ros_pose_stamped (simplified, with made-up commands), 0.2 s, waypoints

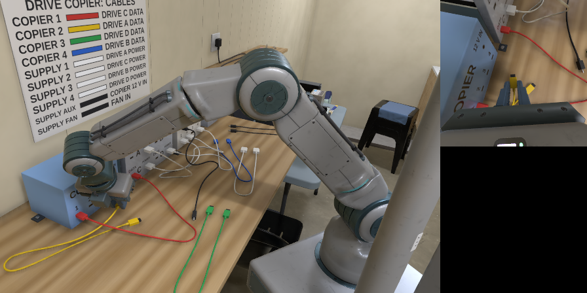R 399 462 50, 38 -28 -88, -59 -81 0, 15. Base. Camera -248 565 548, 76 -45 -47, -48 -88 6
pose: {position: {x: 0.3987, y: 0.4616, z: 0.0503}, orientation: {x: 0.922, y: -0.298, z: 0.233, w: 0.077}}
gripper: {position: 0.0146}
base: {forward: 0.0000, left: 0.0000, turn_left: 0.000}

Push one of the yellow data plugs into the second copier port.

pose: {position: {x: 0.3999, y: 0.4628, z: 0.0571}, orientation: {x: 0.944, y: -0.224, z: 0.235, w: 0.061}}
gripper: {position: 0.0000}
base: {forward: 0.0002, left: 0.0000, turn_left: 0.000}
